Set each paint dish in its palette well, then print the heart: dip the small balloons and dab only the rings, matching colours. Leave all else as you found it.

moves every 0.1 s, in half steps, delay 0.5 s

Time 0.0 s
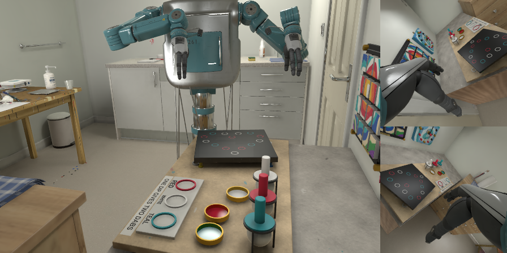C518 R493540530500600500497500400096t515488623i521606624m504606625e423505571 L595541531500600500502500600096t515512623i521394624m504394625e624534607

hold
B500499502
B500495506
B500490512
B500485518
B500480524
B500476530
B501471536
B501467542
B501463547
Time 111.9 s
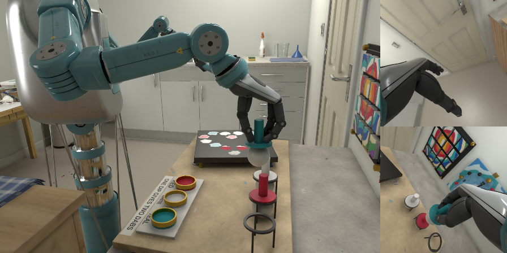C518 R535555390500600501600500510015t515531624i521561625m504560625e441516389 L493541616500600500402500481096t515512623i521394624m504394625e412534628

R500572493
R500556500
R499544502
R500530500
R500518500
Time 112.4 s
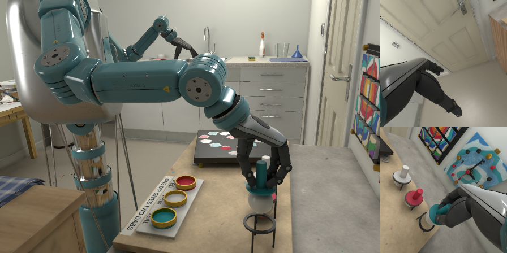C518 R532571370500600500600500510015t515531624i521561625m504560625e443519392 L493542616500600500402500481096t515512623i521394624m504394625e412534628

hold
hold
hold
R501498498t500501500i500499500
Rt499500500i500499500
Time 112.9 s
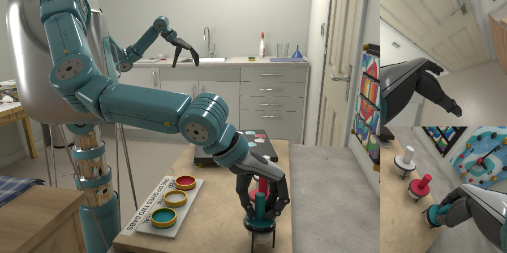C518 R532585369500600500600500510015t515531624i521561625m504560625e446524396 L493541616500600500402500481096t515512623i521394624m504394625e412534628

R500496500t500499500i500501500m500501500
Rt500498500i500502500m500502500
R500496500t500497500i500503500m500503500
R500494500t500496500i500505500m500505500
Rt501495500i500507500m500507500
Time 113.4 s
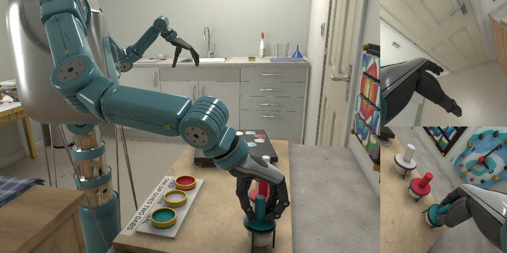C518 R532586369500600499600500510015t515531624i521561625m504560625e446525397 L493541616500600500402500481096t515512623i521394624m504394625e412534628

hold
hold
hold
Rm500501500
R500492500
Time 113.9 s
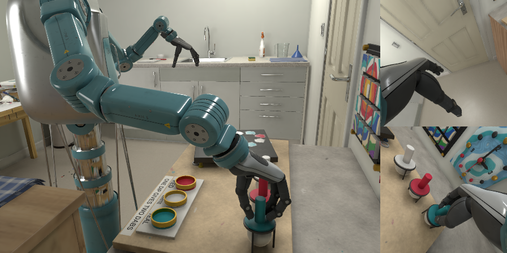C518 R532585369500600499600500510021t514527624i521564625m504564625e446524396 L493542616500600500402500481096t515512623i521394624m504394625e412534628

R500478500
R500456500
R500438500
R491430499t500494500i500506500m500506500
R474434495t500489500i500512500m500512500
R451440491t500484500i500516500m500516500
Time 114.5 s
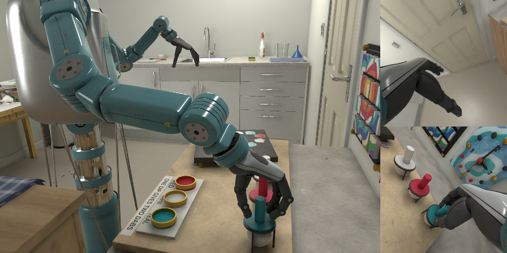C518 R532584369500600499600500510031t515524624i521569625m504570625e446524396 L493542616500600500402500481096t515512623i521394624m504394625e412534628

R430446487503500499500t500482500i500517500m500517500
R427452487t500482500i500517500m500517500
R445460490t501486500i500517499m500517500
R468474493t500486498i500513498m500514500
R488490497499500502500i500508499
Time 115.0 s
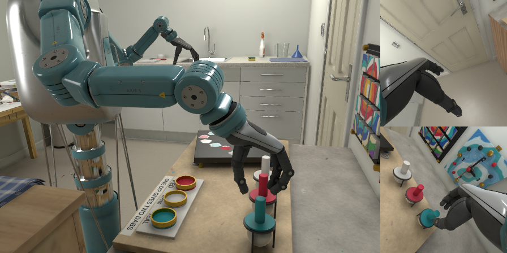C518 R530569369500600499600500510042t515519624i521575625m504576625e440518390 L493542616500600500402500481096t515512623i521394624m504394625e412534628

hold
Rt500498500
R500500500
hold
hold
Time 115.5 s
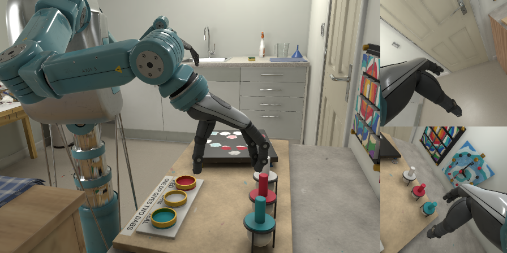C518 R516557366501600500600499510094t515493624i521602625m504603625e425516386 L493542616500600500402500481096t515512623i521394624m504394625e412534628

hold
hold
hold
hold
hold
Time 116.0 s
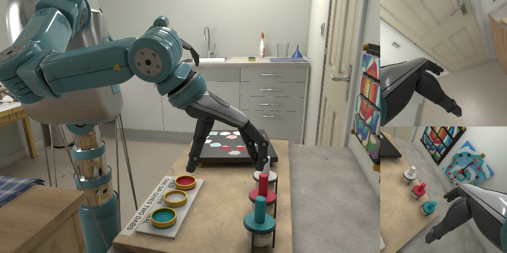C518 R515557366500600500600500510096t515488623i522606624m504606625e425516386 L493542616500600500402500481096t515512623i521394624m504394625e412534628

hold
hold
hold
hold
hold
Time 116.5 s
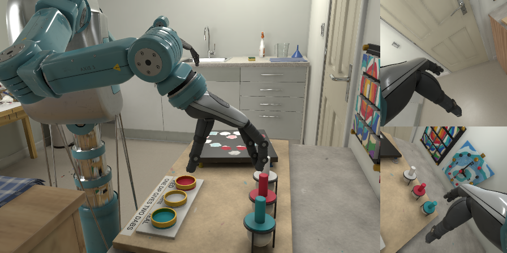C518 R515557366500600500600500510096t515488623i522606624m504606625e425516386 L493541616500600500402500481096t515512623i521394624m504394625e412534628

hold
hold
hold
hold
hold
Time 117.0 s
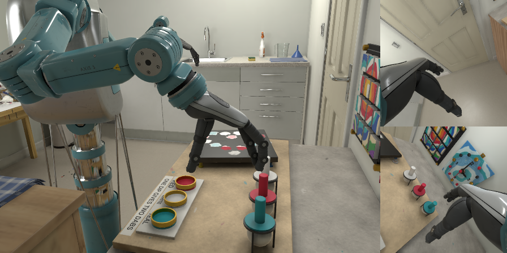C518 R515557366500600500600500510096t515488623i522606624m504606625e425516386 L493541616500600500402500481096t515512623i521394624m504394625e412534628

done
